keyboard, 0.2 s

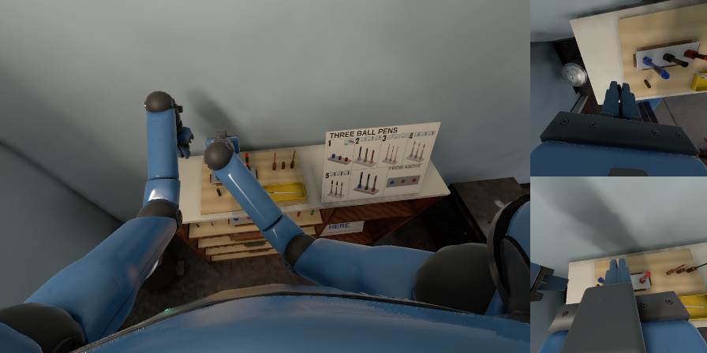R -137 604 519, -10 63 77, 99 -1 13, 3. L -290 660 502, 0 100 0, 98 0 -22, 8. Base. Camera 859, 0 85 52, 100 0 0

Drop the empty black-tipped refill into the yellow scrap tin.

R> d4 r9 s24 k5 q6 l5 x3 L> x8
